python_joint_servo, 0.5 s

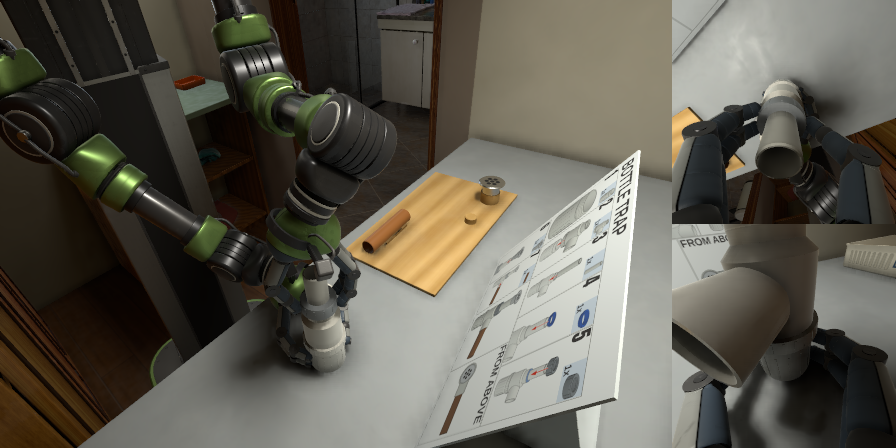R joints -51 17 28 -153 -35 -97, 528 108 26, 95 -10 -30, -10 -99 -1, 49, tips 0 -34 145, 12 32 146, -12 33 146. L joints -6 14 83 40 -103 86, 534 105 141, 0 0 -100, -31 -95 -1, 46, tips 0 31 145, 12 -33 147, -12 -32 147. Torso joints 768. Base. Camera 890 -50 544, -70 40 -59, 55 83 -10
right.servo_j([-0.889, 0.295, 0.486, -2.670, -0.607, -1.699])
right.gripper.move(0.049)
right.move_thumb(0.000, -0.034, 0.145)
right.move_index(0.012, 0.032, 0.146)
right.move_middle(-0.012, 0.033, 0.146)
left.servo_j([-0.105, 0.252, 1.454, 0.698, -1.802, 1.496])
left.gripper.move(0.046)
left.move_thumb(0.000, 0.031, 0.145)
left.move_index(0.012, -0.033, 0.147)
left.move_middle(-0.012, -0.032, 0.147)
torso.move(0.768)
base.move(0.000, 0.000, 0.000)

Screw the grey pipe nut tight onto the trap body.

right.servo_j([-0.889, 0.297, 0.481, -2.673, -0.607, -1.698])
right.gripper.move(0.035)
right.move_thumb(0.000, -0.001, 0.134)
right.move_index(0.012, 0.005, 0.137)
right.move_middle(-0.012, 0.005, 0.137)
left.servo_j([-0.178, 0.058, 1.701, 0.341, -1.145, 2.605])
left.gripper.move(0.052)
left.move_thumb(0.000, 0.035, 0.145)
left.move_index(0.012, -0.036, 0.147)
left.move_middle(-0.012, -0.034, 0.147)
